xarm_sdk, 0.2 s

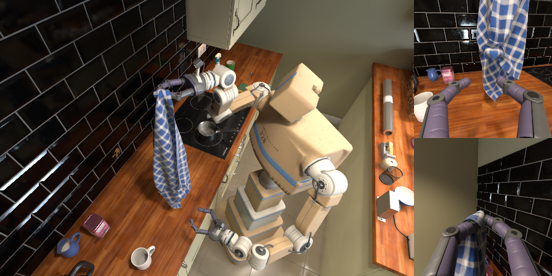R 558 -49 1715, 97 21 10, 21 -98 0, 0, tips 0 -4 146, 0 7 147. L 512 143 1152, 58 -82 -3, -82 -58 1, 45, tips 0 31 146, 0 -30 146. Camera 625 515 2165, -24 -60 -77, -94 34 3
right.set_servo_cartesian([557.9, -48.7, 1715.2, 1.1, -84.2, -169.0])
right.set_gripper_position(0)
right.move_thumb(0.0, -4.1, 145.5)
right.move_index(0.0, 6.5, 147.4)
left.set_servo_cartesian([512.3, 142.7, 1152.2, 169.4, -88.0, -44.1])
left.set_gripper_position(300)
left.move_thumb(0.0, 31.4, 145.8)
left.move_index(0.0, -29.7, 146.3)

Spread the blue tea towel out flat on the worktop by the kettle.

right.set_servo_cartesian([559.5, -48.8, 1714.8, 0.7, -84.2, -168.6])
right.move_thumb(0.0, 20.1, 130.5)
right.move_index(0.0, -31.8, 120.3)
left.set_servo_cartesian([521.4, 119.7, 1168.1, 174.7, -87.3, -56.0])
left.set_gripper_position(376)
left.move_thumb(0.0, 37.0, 145.7)
left.move_index(0.0, -35.5, 146.2)
